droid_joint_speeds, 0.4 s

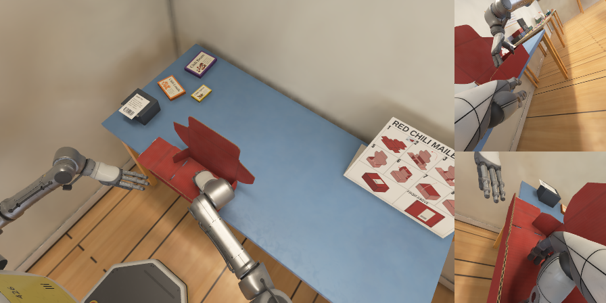R joints 53 36 -68 104 57 -56 9, 591 -6 837, -3 -7 -100, 39 92 -7, 74, tips 11 6 134, 25 96 135, 6 96 135, -11 97 131. L joints -12 35 -3 128 64 -70 -38, 417 281 787, 8 -15 -99, -52 84 -17, 40, tips 30 -104 101, 29 -155 105, 5 -165 110, -19 -157 105. Torso joints 750. Base. Camera 367 -247 1828, 38 25 -89, 60 -80 3

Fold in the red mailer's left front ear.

[-0.06, -0.05, -0.04, -0.11, -0.05, 0.08, -0.06, 0.28, 0.000, 0.000, 0.000, 0.000, 0.000, 0.000, 0.000, 0.000, 0.000, 0.000, 0.000, 0.000, 0.00, 0.00, -0.01, -0.01, 0.00, 0.00, 0.00, 0.61, 0.000, 0.000, 0.000, 0.000, 0.000, 0.000, 0.000, 0.000, 0.000, 0.000, 0.000, 0.000, -0.001, 0.000, 0.000, 0.000]
